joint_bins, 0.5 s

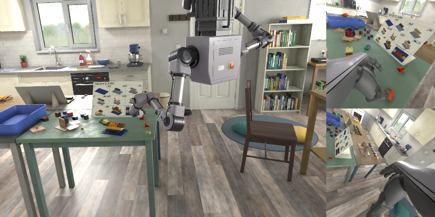R joints 53 99 123 -74 98 -147, 278 -354 565, 0 0 -100, 100 0 0, 96, tips 15 -12 123, 26 105 124, 5 106 125, -16 106 122, -40 102 103. L joints -19 20 129 24 -59 58, 421 259 119, 24 -64 -73, -87 -47 13, 34, tips 15 -12 124, 23 -80 125, 5 -43 74, -11 -40 66, -27 -38 59. Torso joints 737. Base. Camera -931 1102 668, 75 -58 -31, -62 -78 -3

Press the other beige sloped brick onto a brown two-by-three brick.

128 128 128 128 128 128 255 128 128 128 128 128 128 128 128 128 128 128 128 128 128 128 68 95 130 54 181 172 92 128 128 128 128 128 128 128 128 128 128 128 128 128 128 128 128 128 128 128
